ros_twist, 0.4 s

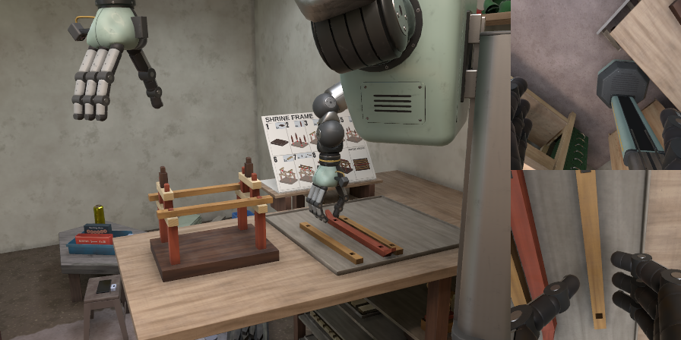R 326 -346 102, 1 1 -100, 62 79 1, 32, tips 0 -26 145, 23 24 147, 0 24 147, -23 24 147. L 430 316 485, 0 0 -100, 0 -100 0, 126, tips 0 76 145, 23 -74 147, 0 -74 147, -23 -74 147. Base. Camera -118 880 559, 47 -85 -24, -88 -48 -3

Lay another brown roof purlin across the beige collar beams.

right_twist: {linear: {x: -0.008, y: -0.003, z: -0.053}, angular: {x: -0.02, y: 0.03, z: 0.03}}
right_gripper: {position: 0.032}
right_thumb: {thumb_x: 0.000, thumb_y: 0.000, thumb_z: 0.000}
right_index: {index_x: 0.000, index_y: 0.000, index_z: 0.000}
right_middle: {middle_x: 0.000, middle_y: 0.000, middle_z: 0.000}
right_ring: {ring_x: 0.000, ring_y: 0.000, ring_z: 0.000}
left_twist: {linear: {x: -0.001, y: 0.000, z: 0.000}, angular: {x: 0.00, y: 0.00, z: 0.00}}
left_gripper: {position: 0.126}
left_thumb: {thumb_x: 0.000, thumb_y: 0.000, thumb_z: 0.000}
left_index: {index_x: 0.000, index_y: 0.000, index_z: 0.000}
left_middle: {middle_x: 0.000, middle_y: 0.000, middle_z: 0.000}
left_ring: {ring_x: 0.000, ring_y: 0.000, ring_z: 0.000}
cmd_vel: {linear: {x: 0.000, y: 0.000}, angular: {z: 0.000}}
